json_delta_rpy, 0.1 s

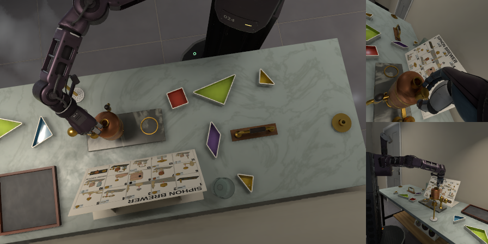R 567 -324 227, 0 0 -100, 36 93 0, 27, tips 13 19 104, 20 60 105, 6 59 105, -8 34 55, -18 32 49. Base. Camera 632 10 1266, -16 -6 -98, -36 93 0

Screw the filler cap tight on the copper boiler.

{}
